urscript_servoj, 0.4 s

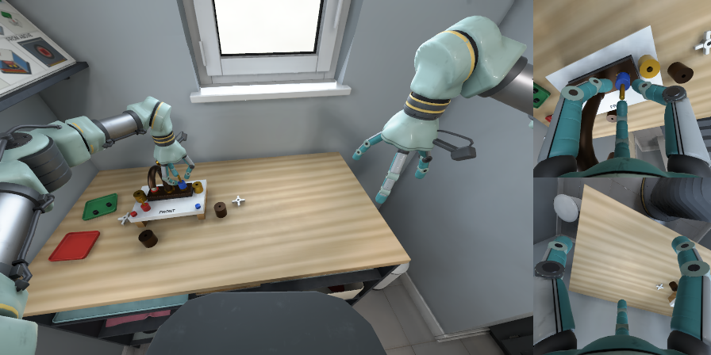R joints 105 54 -82 110 -124 134 99, 439 -282 321, 0 0 -100, 0 100 0, 142, tips 0 -82 147, 71 41 147, -71 41 147. L joints 93 35 -102 62 -116 100 -79, 621 309 147, -1 4 -100, 26 -97 -4, 33, tips 0 25 147, 21 -12 146, -21 -12 147. Torso joints 427. Base. Camera 110 -2 627, 72 -1 -69, -1 -100 0
servoj([1.8303, 0.9398, -1.4292, 1.9163, -2.1650, 2.3339, 1.7316]) # right
rq_move(0) # right
set_thumb([0.000, -0.082, 0.147]) # right
set_index([0.071, 0.041, 0.147]) # right
set_middle([-0.071, 0.041, 0.147]) # right
servoj([1.6189, 0.6041, -1.7757, 1.0865, -2.0197, 1.7455, -1.3732]) # left
rq_move(195) # left
set_thumb([0.000, 0.025, 0.147]) # left
set_index([0.021, -0.012, 0.146]) # left
set_middle([-0.021, -0.012, 0.147]) # left
set_torso([0.427])
set_base([0.000, 0.000, 0.0000])

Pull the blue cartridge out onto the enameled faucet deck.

servoj([1.5716, 0.6009, -1.7679, 1.0787, -2.0238, 1.6995, -1.3525]) # left
rq_move(204) # left
set_thumb([0.000, 0.021, 0.147]) # left
set_index([0.018, -0.010, 0.146]) # left
set_middle([-0.018, -0.010, 0.147]) # left
set_base([0.000, 0.000, -0.0004])
